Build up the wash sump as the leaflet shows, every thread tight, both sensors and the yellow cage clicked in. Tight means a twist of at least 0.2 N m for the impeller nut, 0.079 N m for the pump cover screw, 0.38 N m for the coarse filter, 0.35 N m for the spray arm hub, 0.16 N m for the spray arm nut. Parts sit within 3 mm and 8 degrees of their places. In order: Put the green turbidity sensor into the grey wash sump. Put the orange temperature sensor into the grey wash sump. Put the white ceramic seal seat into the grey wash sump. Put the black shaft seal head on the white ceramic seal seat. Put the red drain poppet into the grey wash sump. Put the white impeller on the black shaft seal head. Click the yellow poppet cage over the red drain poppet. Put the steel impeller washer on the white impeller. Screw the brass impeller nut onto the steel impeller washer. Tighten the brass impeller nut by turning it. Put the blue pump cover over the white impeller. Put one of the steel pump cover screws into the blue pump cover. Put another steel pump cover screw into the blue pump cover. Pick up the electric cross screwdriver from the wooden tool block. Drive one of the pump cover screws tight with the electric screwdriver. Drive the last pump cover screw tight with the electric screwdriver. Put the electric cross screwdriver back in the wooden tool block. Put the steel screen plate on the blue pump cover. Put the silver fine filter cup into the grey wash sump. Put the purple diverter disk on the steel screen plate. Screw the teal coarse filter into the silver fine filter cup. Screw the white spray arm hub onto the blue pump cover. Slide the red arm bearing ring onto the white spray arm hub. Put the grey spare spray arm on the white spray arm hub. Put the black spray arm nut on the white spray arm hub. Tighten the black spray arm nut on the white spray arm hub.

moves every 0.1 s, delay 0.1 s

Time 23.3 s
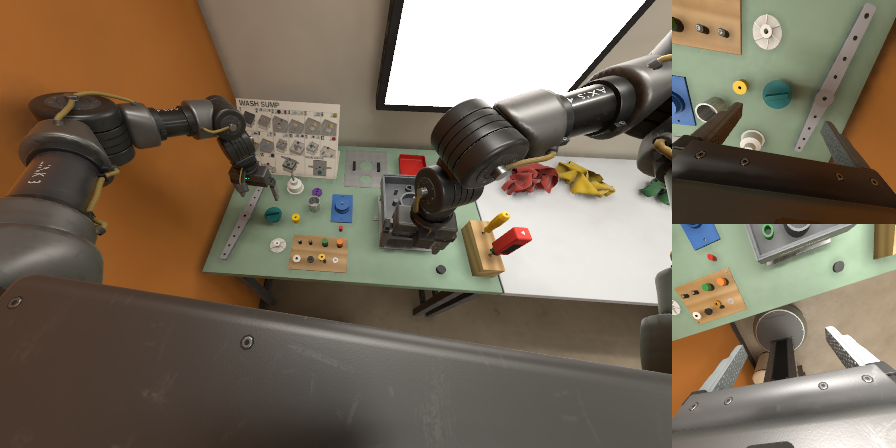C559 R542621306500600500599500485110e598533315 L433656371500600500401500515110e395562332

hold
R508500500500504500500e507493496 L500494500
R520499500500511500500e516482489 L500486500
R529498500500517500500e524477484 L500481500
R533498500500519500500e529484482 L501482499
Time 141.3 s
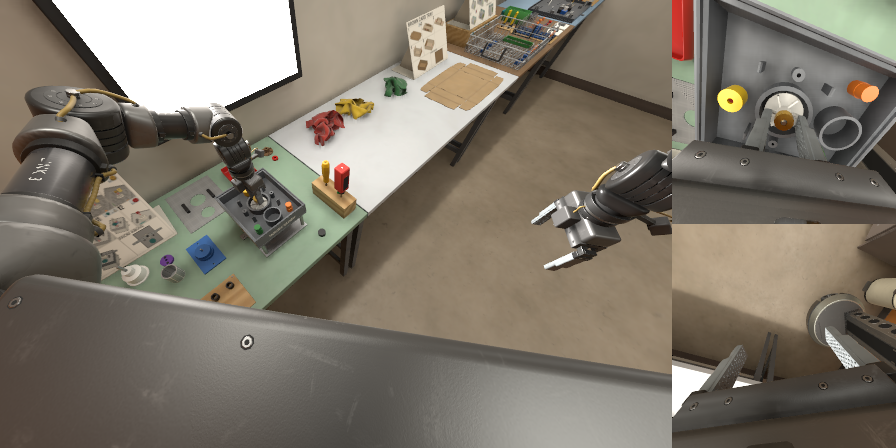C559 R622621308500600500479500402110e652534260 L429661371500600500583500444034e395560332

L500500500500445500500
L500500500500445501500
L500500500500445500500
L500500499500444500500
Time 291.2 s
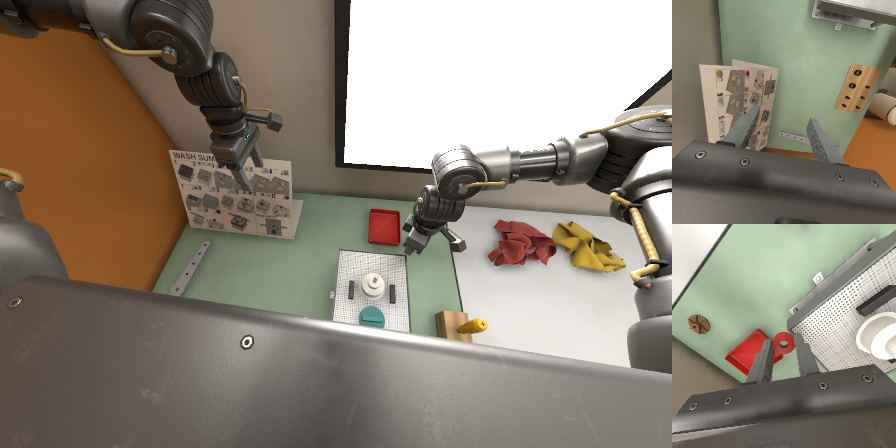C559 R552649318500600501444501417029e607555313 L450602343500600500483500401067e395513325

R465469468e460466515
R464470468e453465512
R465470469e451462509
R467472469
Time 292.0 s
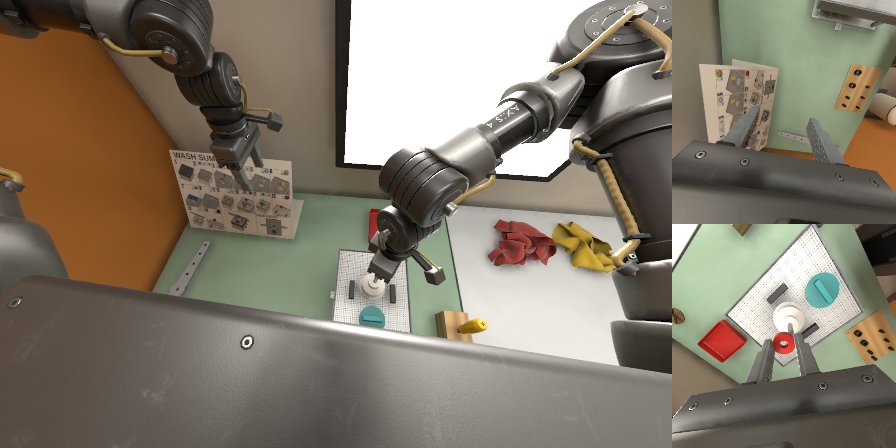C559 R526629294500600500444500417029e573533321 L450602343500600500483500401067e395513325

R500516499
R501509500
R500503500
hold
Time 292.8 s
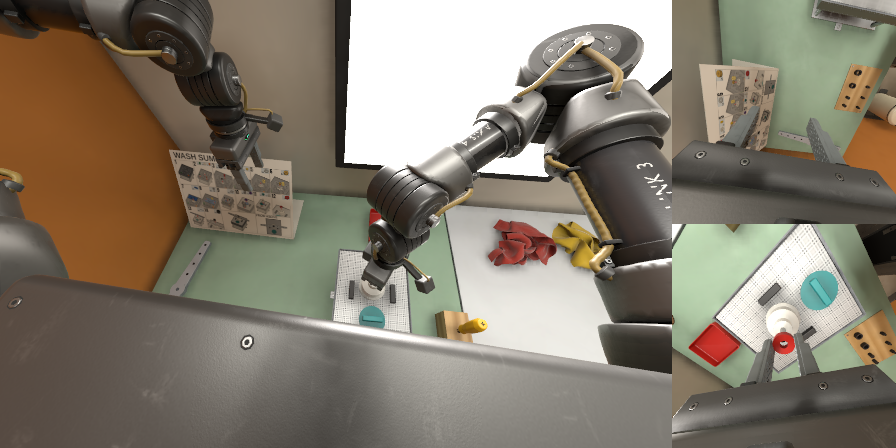C559 R525635293500600500444500417029e570539322 L450602343500600500483500401067e395513325

hold
hold
R500502500
R501504501
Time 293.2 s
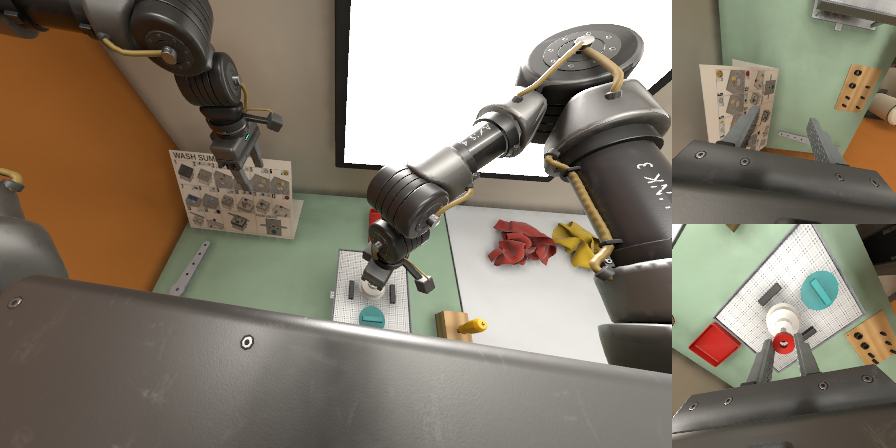C559 R525635293500600500444500417029e570539322 L450602343500600500483500401067e395513325

R501506501
R501508500
R500513500
R500517500
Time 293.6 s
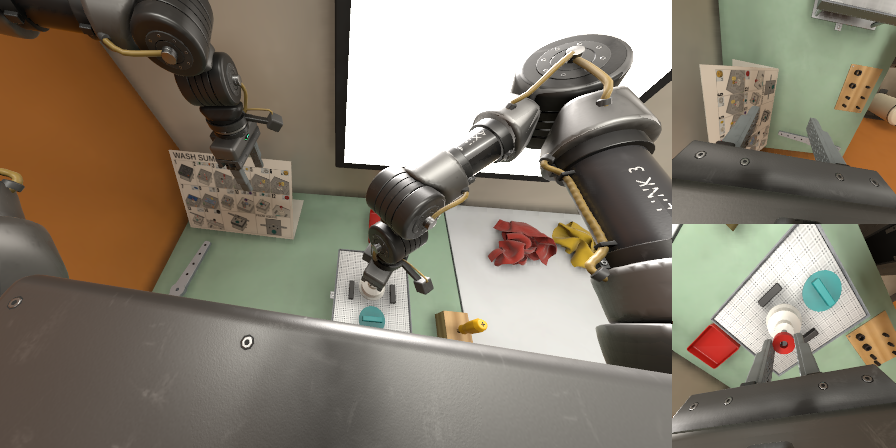C559 R525638293500600500444500417029e570542322 L450602343500600500483500401067e395513324

R500520500
R500519500
R500512500
hold
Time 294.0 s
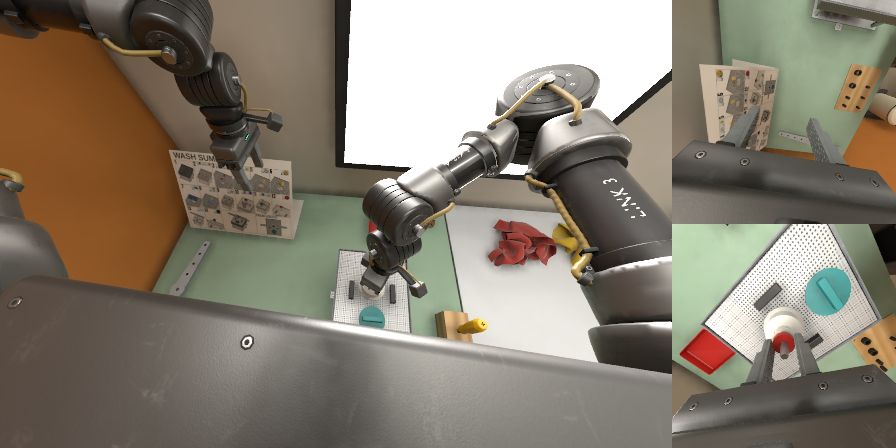C559 R525646293500600500444500417029e570549322 L450602343500600500483500401067e395513324

hold
R500501499500500500510
R500501499500500500507
hold
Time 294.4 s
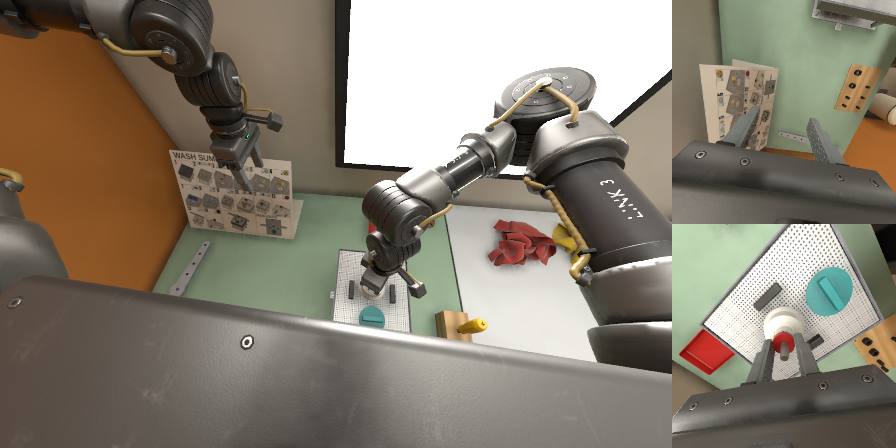C559 R525646294500600500444500417029e570550323 L450602343500600500483500401067e395513325

hold
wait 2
R500498500
R500493500
R500486500
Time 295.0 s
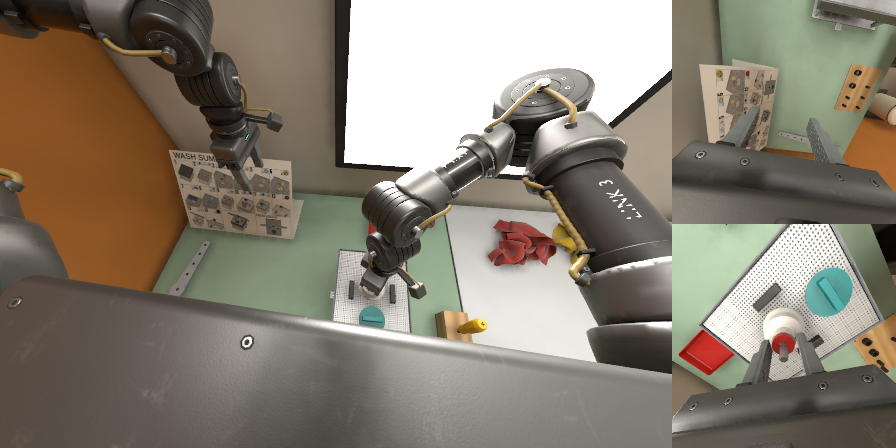C559 R525646293500600500444500417036e570550323 L450602343500600500483500401067e395513325

R500477500e499476499
R503471501e504468498
R517475507
R533482515
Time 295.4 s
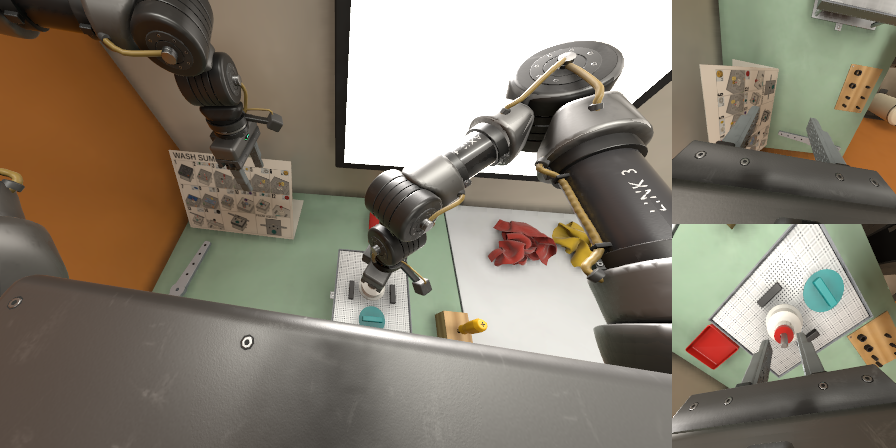C559 R525640293500600500444500417036e570541322 L450602343500600500483500401067e395513324

R545487522
R551488524
R554488523
R554488521
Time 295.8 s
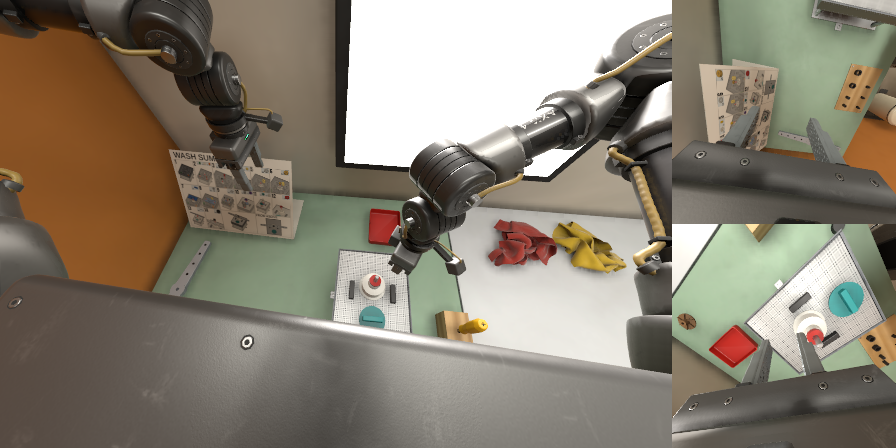C559 R541631301500600500444500417036e593535317 L450602343500600500483500401067e395513324

R555489516e560489467
R556490510e557490463
R557491505e553493460
R559491501e551496456
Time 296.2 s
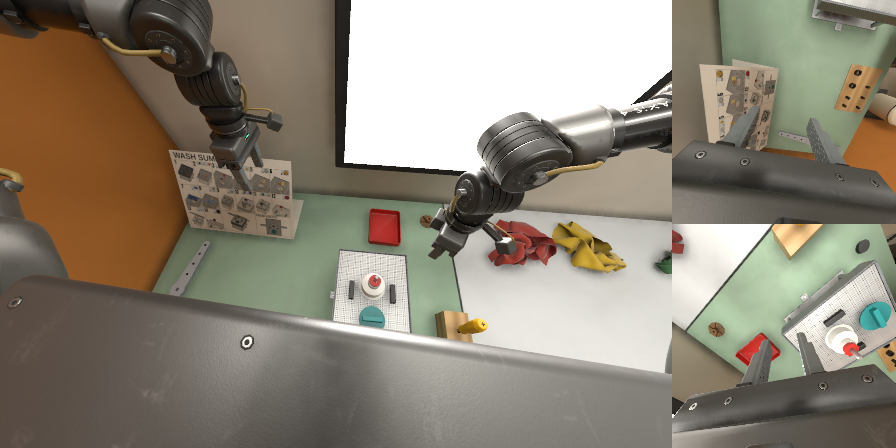C559 R564627308500600500444500417036e618531304 L450602343500600500483500401067e395513324

R559491500e547497453
R559492499e543500451
R558492499e538502451
R558491499e532502452
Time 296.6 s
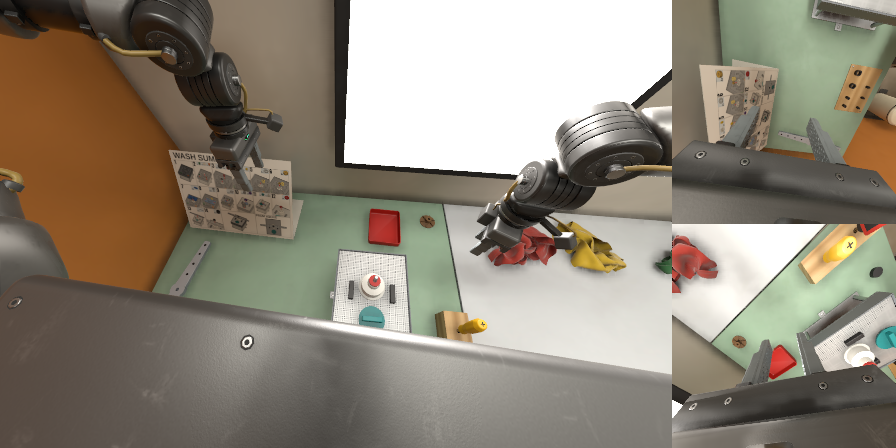C559 R588623308500600500444500417036e638530285 L450602343500600500483500401067e395513324

R558492498e527503454
R556493499e521503459
R547495499e515506469
R536497500e511505477
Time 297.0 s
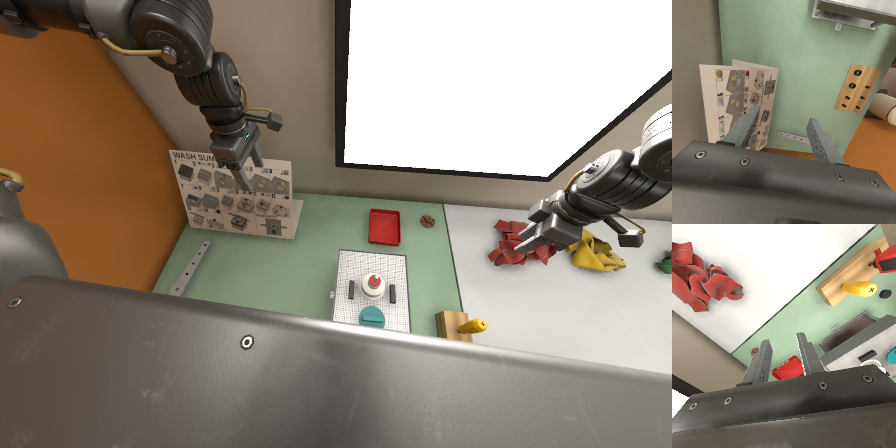C559 R609620308500600500444500417036e650531265 L450602343500600500483500401067e395513325

R520499500
hold
hold
hold
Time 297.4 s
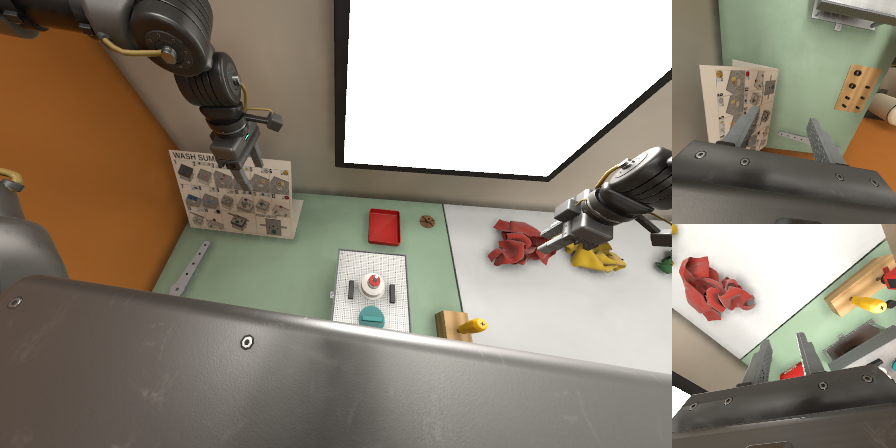C559 R621619308500600500444500417036e652533259 L450602343500600500483500401067e395513325

R500500500
B498500497
B491500489
B482500476
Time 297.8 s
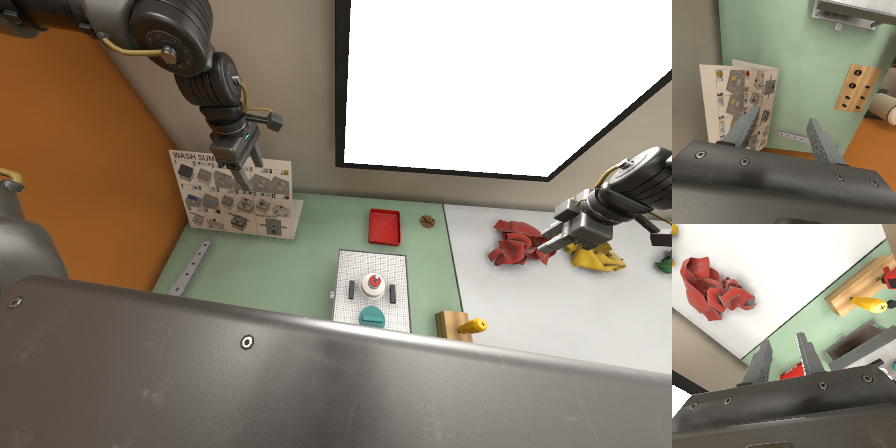C559 R622619308500600500444500417036e652532259 L450602343500600500483500401067e395513324

R500499496 B473501464
R501498493 L502497495 B464502452
B457502444
R501499496 B450503437
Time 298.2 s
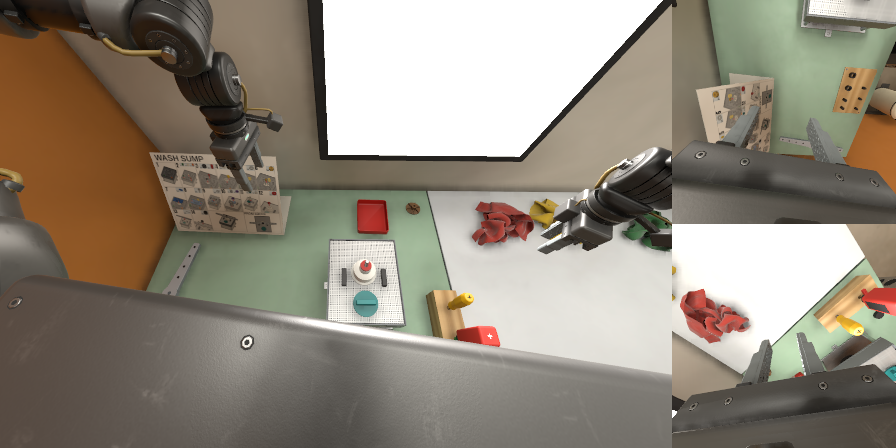C559 R622619307500600499444500417036e652532258 L450602343500600499483499401067e395513323

B446503431
B443504426
B442504424
R500499498 B442504425
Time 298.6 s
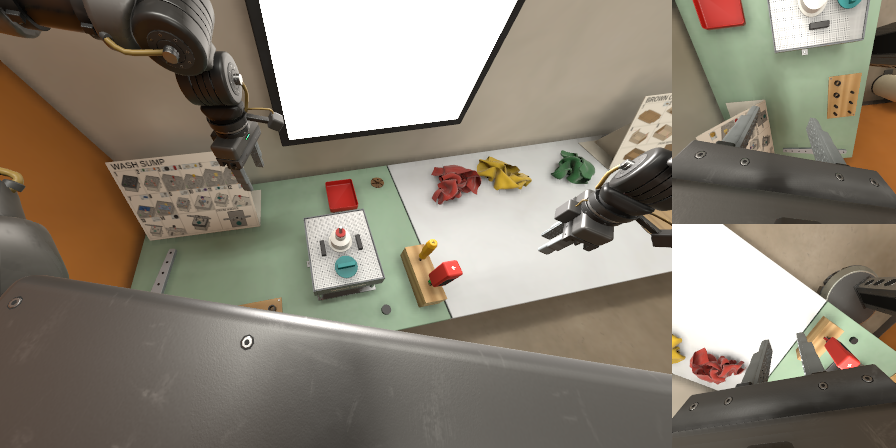C559 R622619307500600500444500417036e652533258 L450602343500600499483499401067e395513324

L500500499 B443504428
B447504432
B452503438
B459502448
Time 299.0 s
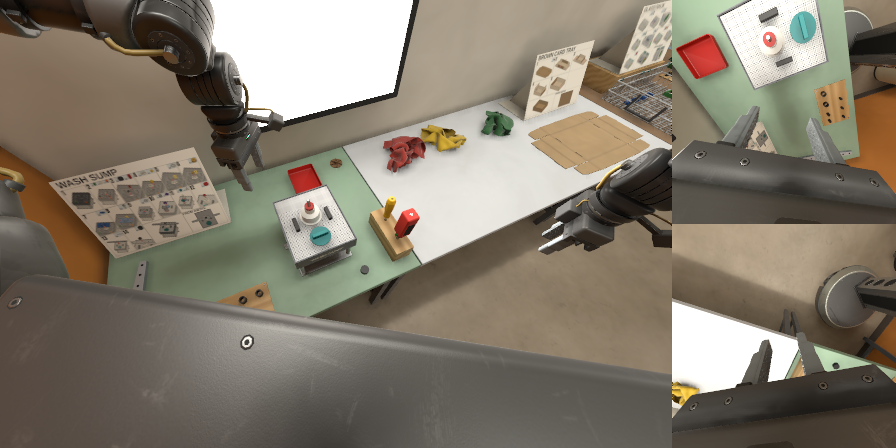C559 R622620307500600500444500417036e652533252 L450602344500600500483500401067e397513325

R497500504 L497502503 B466502457
B474501467
L498501503 B483501480
R499501503 B493501491
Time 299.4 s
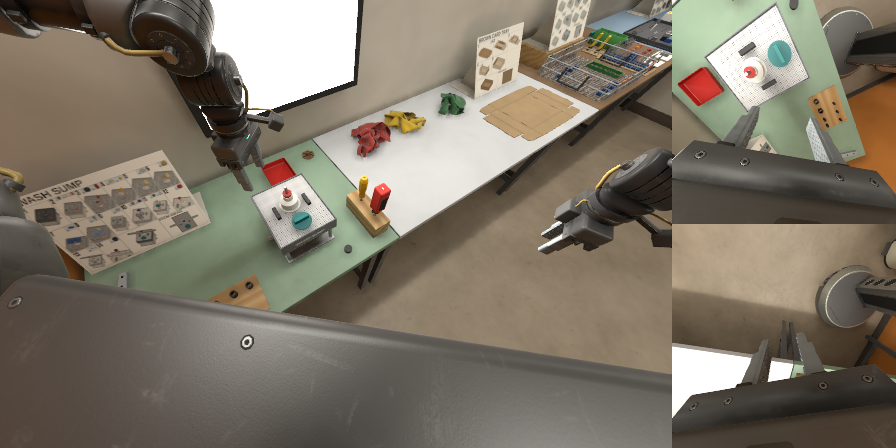C559 R622619308500600500444500417036e652533257 L450602344500600500483500401067e396513325

R498501504 L498501503
hold
hold
hold
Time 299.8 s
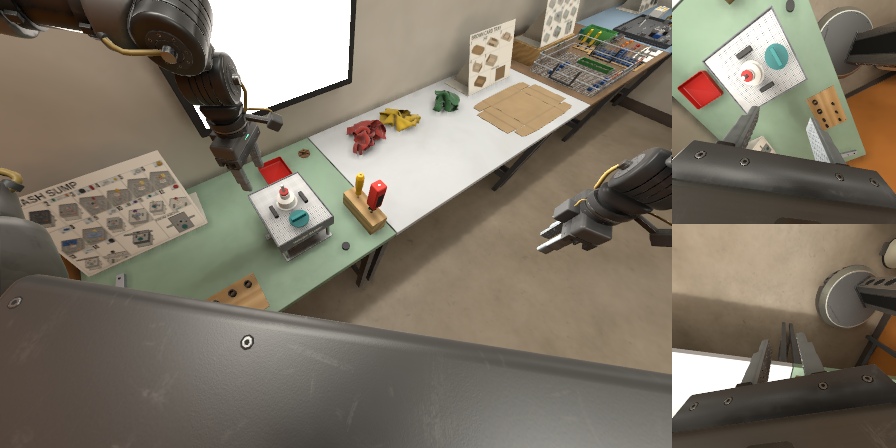C559 R621619308500600500444500417036e652533259 L450602343500600500483500401067e395513324

R501499497
hold
hold
hold
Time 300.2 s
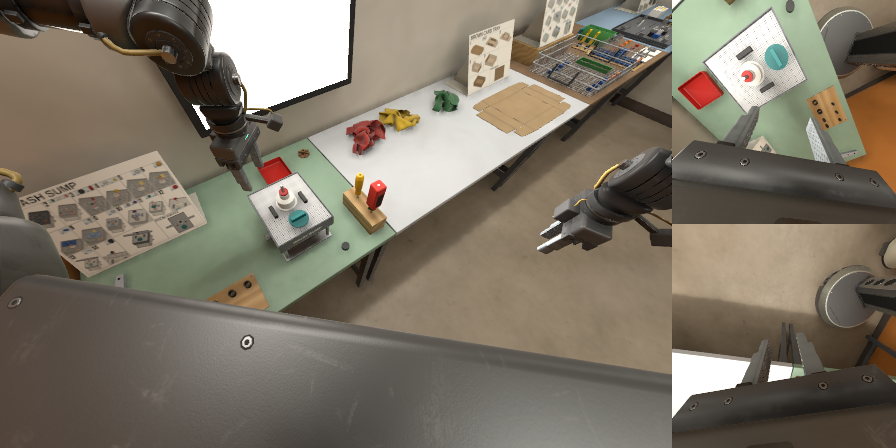C559 R621619308500600500444500417036e652533260 L450602343500600500483500401067e395513325

L487507497500494500493 B500500500
L474514491500489500500
L464520486500484500500
L459523485500482500500
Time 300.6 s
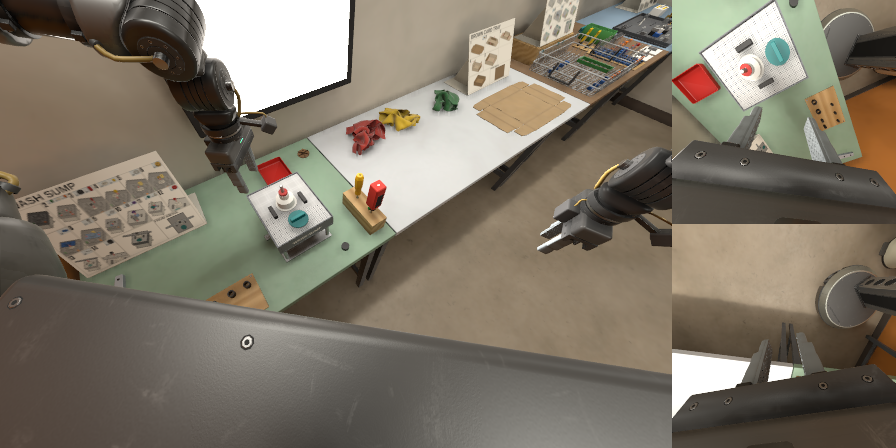C559 R621620308500600500444500417036e652533259 L445604342500600500491500400060e390515323

L456525485500480500500
L457525485500481500500
L458525485500481500500e465520475
L458525485500481500500
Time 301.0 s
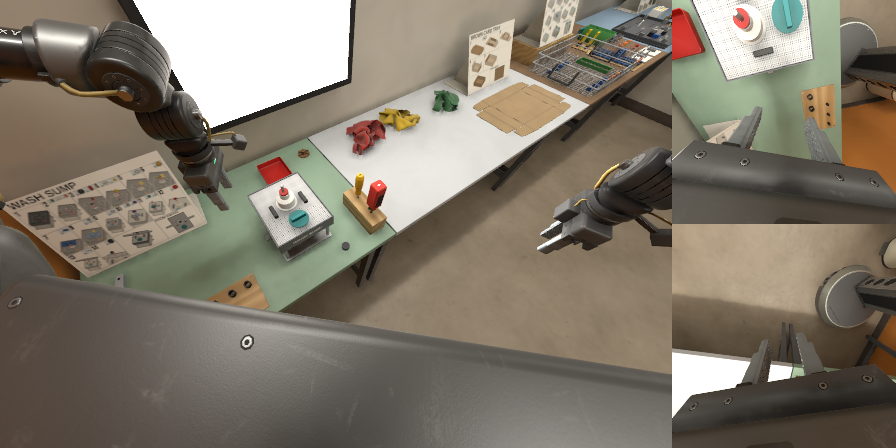C559 R622619308500600500444500417036e652533259 L431613337501600500514500401060e375525316

L458525485500480501500
L458525485500480501500
L457525485500481500500
L457525485500481500500
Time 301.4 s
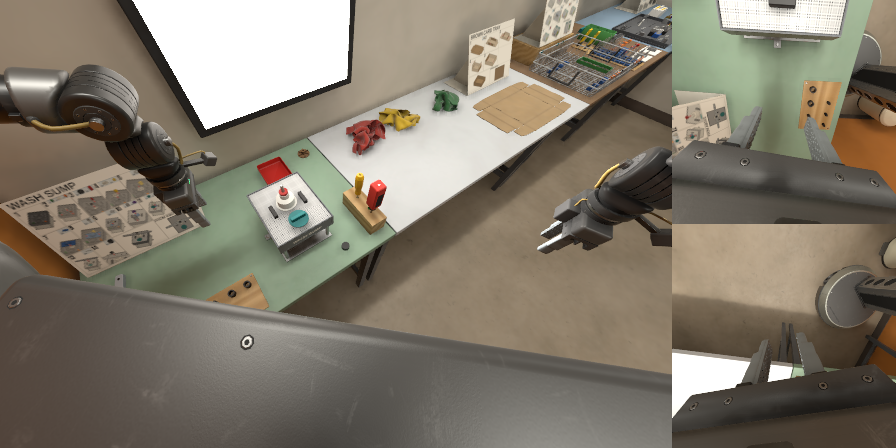C559 R621619308500600500444500417036e652533259 L413623331500600500541500409060e361533304

L458525485500481500500
L458524485500481501500
L459524483500481501500
L460525481500481501500
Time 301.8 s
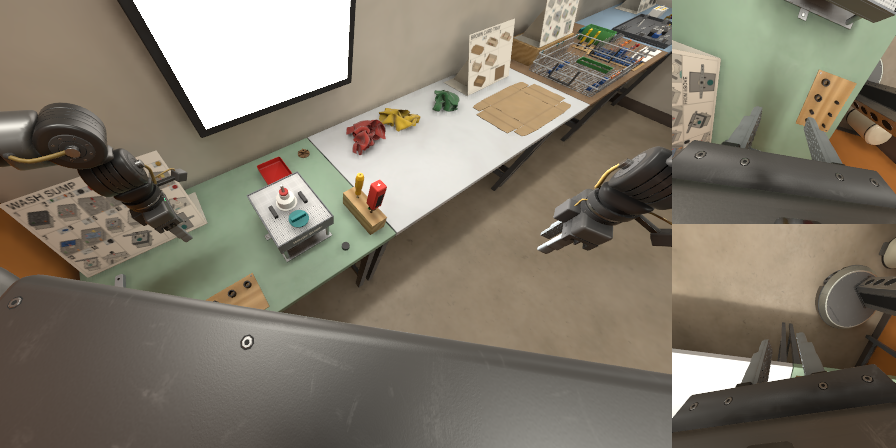C559 R622619308500600500444500417036e652533259 L396634324501600500564499423060e351543288

L462525478501481500500
L463525476501481500500
L465525473500480500500
L466525470500480501500e491510462
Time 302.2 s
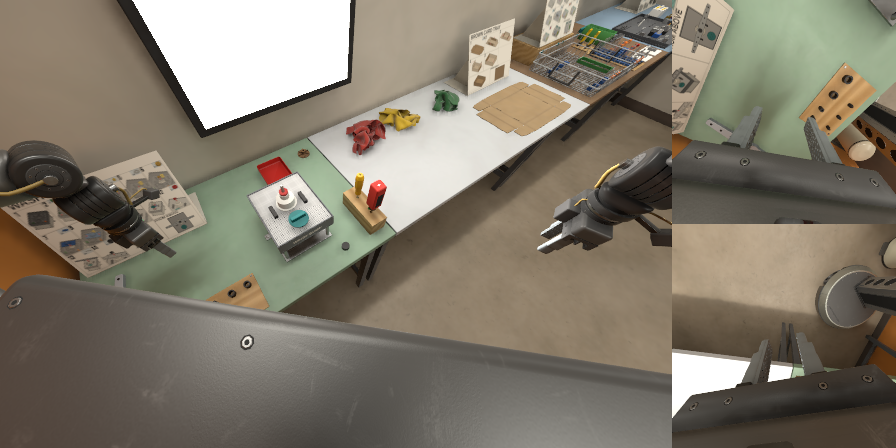C559 R621619308500600500444500417036e652533259 L378645315501600500584500446060e344551271

L467524469500481501500e493506463
L467525469500481500500e495502465
L467525470500481500500e497500471
L467524470500480500500e498498474
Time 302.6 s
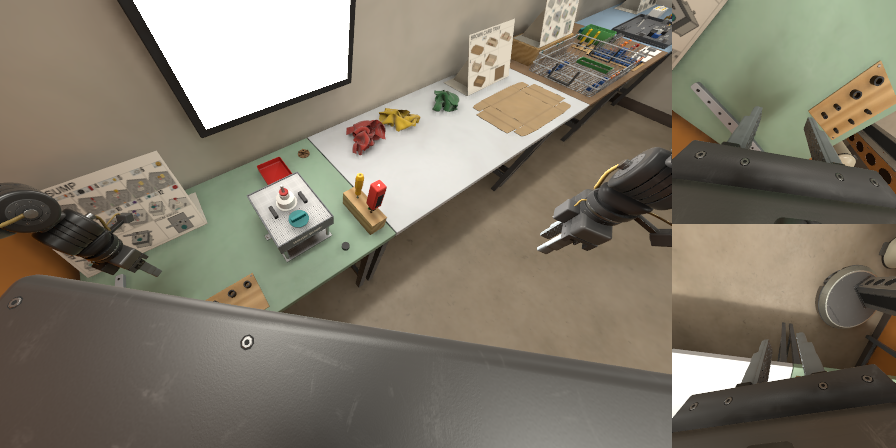C559 R621619308500600500444500417036e652533259 L364656303500600500596499471060e341554257

L468524469500480501500e499497479
L468525469501481501500e499494484
L468525469501481500500e499491493
L467524469500481500500e499491501
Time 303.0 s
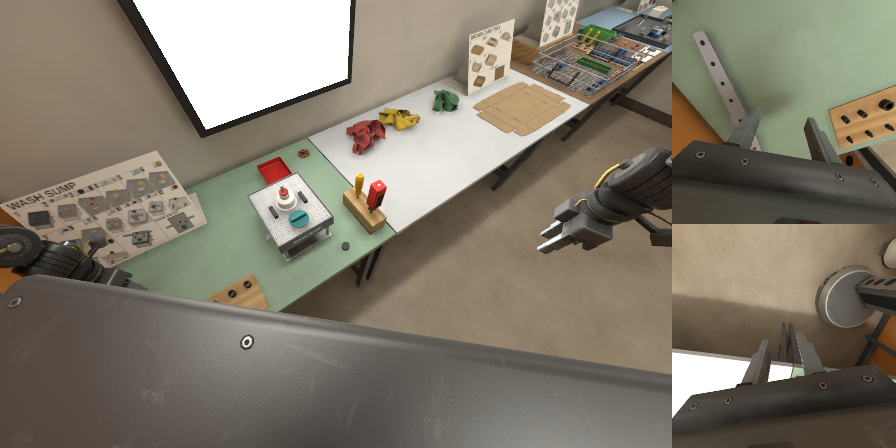C559 R622619308500600500444500417036e652533259 L352665292500600499600500496060e341553248

L467524470500481500500e499493507
L467525470500481500500e499497514
L468524471500481501500e500501518
L472524473500483501500e501507521
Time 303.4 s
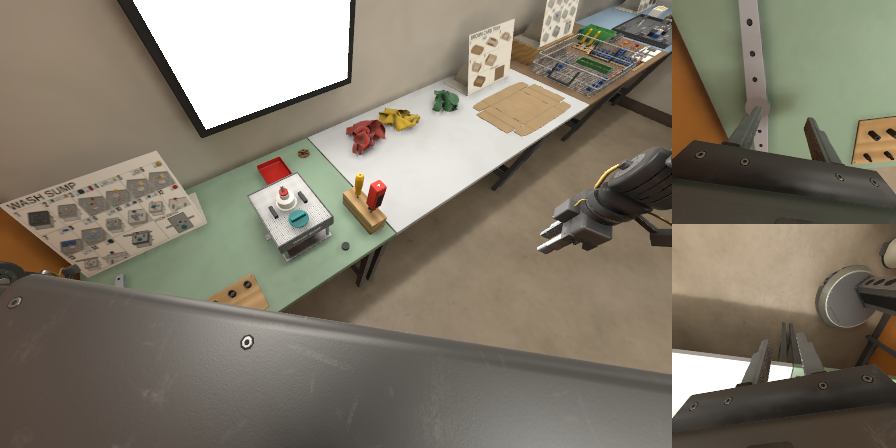C559 R621619308500600500444500417036e652533259 L337676278501600500597500526060e341550251

L482523482501489500500e502513521
L492522492501495500500
L498515499
L500507500
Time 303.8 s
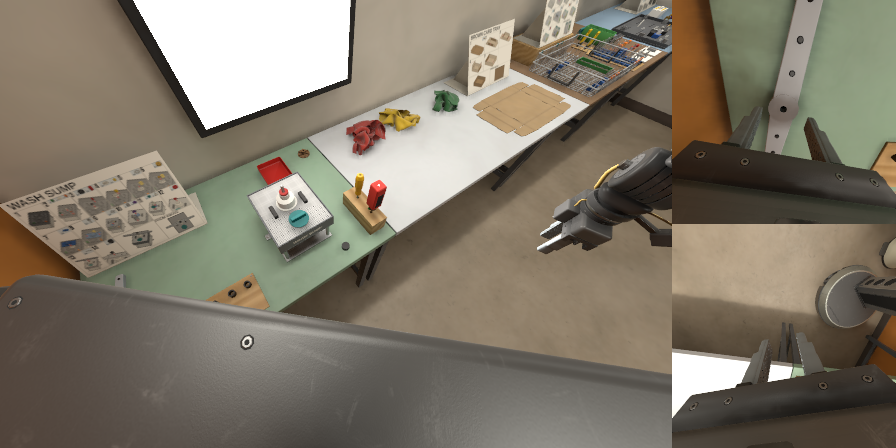C559 R622619308500600500444500417036e652533260 L329686270501600500591499542060e342555260

L500502500
hold
hold
hold
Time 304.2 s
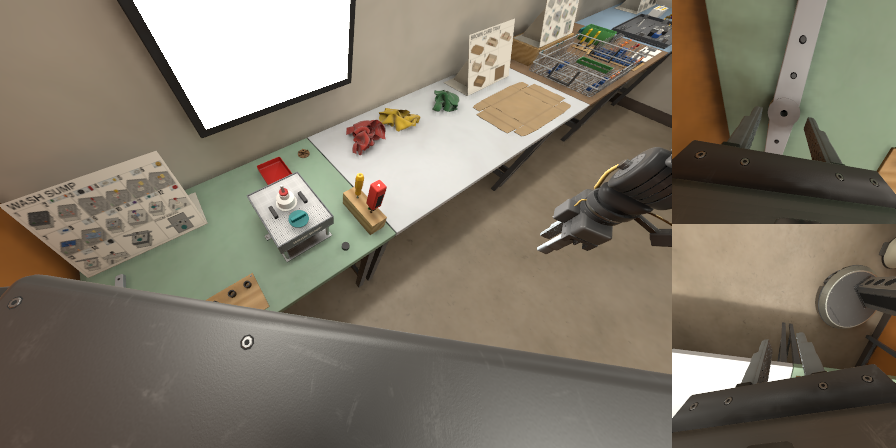C559 R621619308500600500444500417036e652533259 L329688270500600500591500542060e342557261

hold
L500508500
L501515500
L501518500
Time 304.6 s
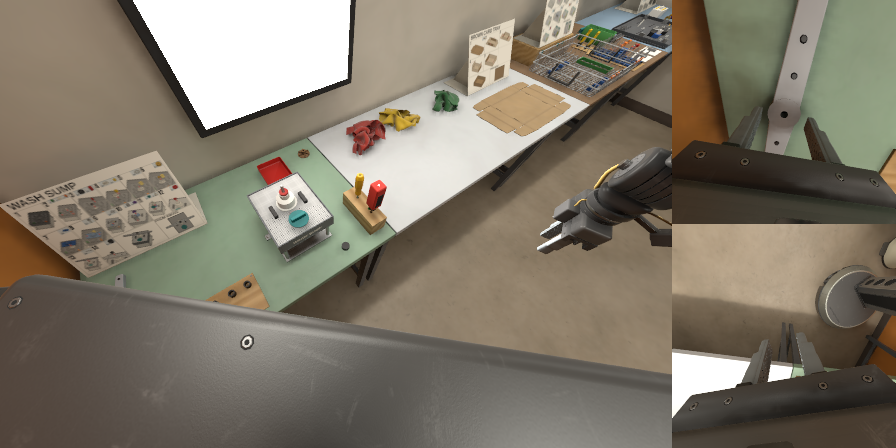C559 R621619308500600500444500417036e652533260 L329690270500600500591500542060e342558262

L500514500500499500500
L500509499
hold
hold
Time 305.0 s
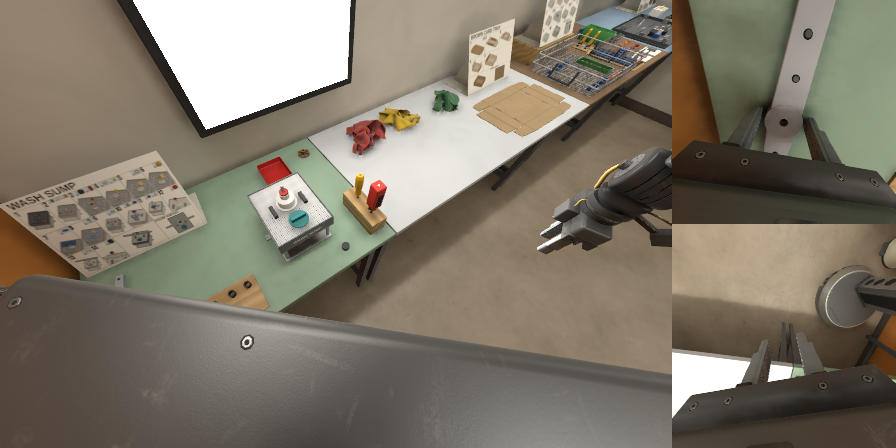C559 R622619308500600500444500417036e652533259 L329695270500600500590500543060e344564267

hold
hold
L500500500500500500460
L500500500500500500460
L500500500500500500460
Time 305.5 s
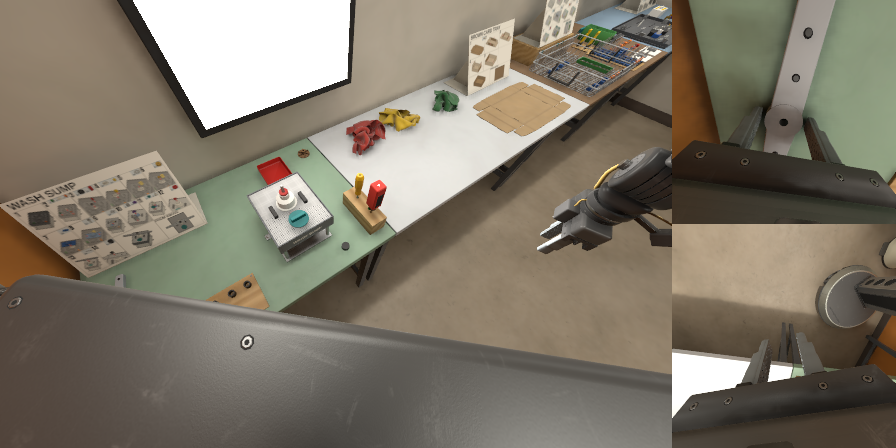C559 R621619308500600500444500417036e652533259 L329695270500600500590500543060e344564267

hold
hold
hold
L500500500500500500460
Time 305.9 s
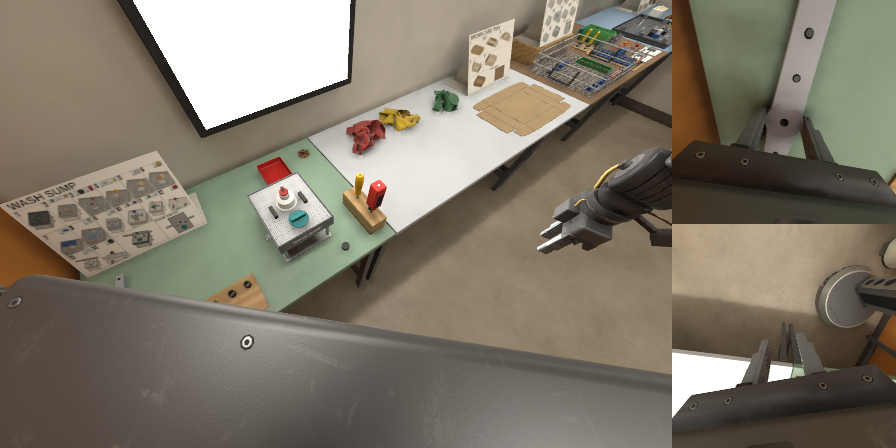C559 R621619308500600500444500417036e652533259 L329695270500600500590500543047e344564267

L500499500500500500490
L500499500500500500490
L500500500500500500490
L500500500
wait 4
L504489504500502500500
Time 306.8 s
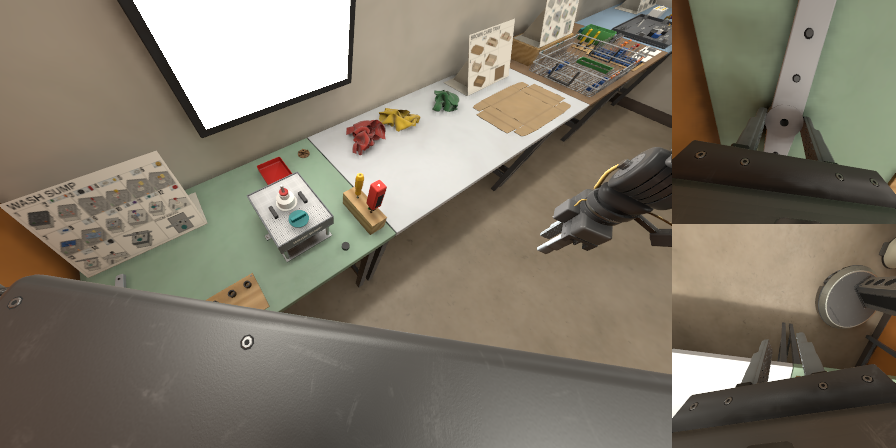C559 R622619308500600500444500417036e652533259 L329695270500600500590500543047e344564267

L509477511500504500500
L519471521500508500500
L528472531500511500500
L534473537499513500500
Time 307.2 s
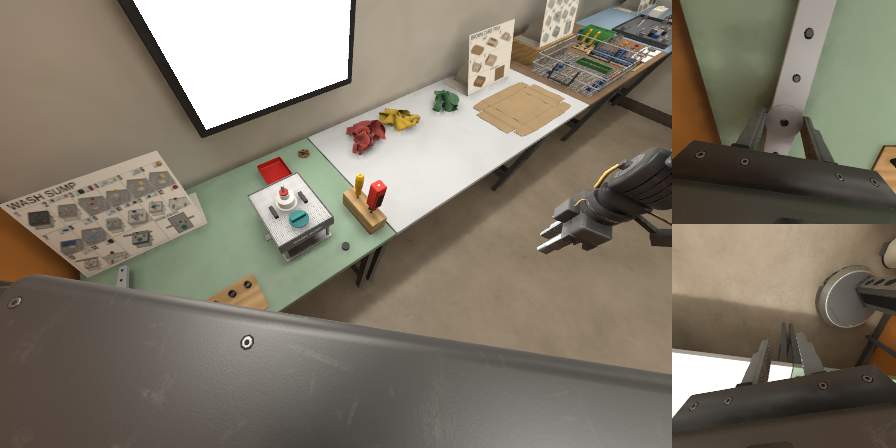C559 R622619308500600500444500417036e652533260 L334687276500600500594500535047e342557262

L534473538499513500500
L534473539500513500500
L533473538500513499500
L534473538500513499500
